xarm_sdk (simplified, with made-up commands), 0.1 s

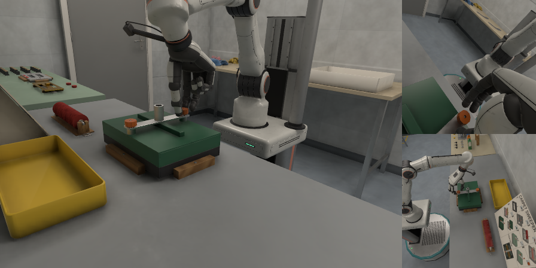R 522 98 938, 0 -1 -100, -92 -40 0, 42, tips 22 35 177, 34 99 178, 9 99 178, -14 57 94, -30 55 84. Camera 1016 686 1145, -65 -67 -35, -73 68 4
arm.set_servo_cartesian([521.8, 97.8, 938.3, 180.0, -0.6, -66.7])
arm.set_gripper_position(264)
arm.move_thumb(21.6, 35.0, 176.6)
arm.move_index(33.7, 98.6, 178.5)
arm.move_middle(9.3, 98.6, 178.1)
arm.move_ring(-13.8, 57.2, 94.0)
arm.move_little(-30.1, 55.5, 84.3)

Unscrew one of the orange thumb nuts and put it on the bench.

arm.set_servo_cartesian([522.2, 97.3, 936.9, 180.0, 0.3, -91.4])
arm.set_gripper_position(262)
arm.move_thumb(21.3, 34.5, 176.6)
arm.move_index(33.6, 98.9, 178.4)
arm.move_ring(-13.9, 57.4, 93.6)
arm.move_little(-29.7, 55.4, 84.2)
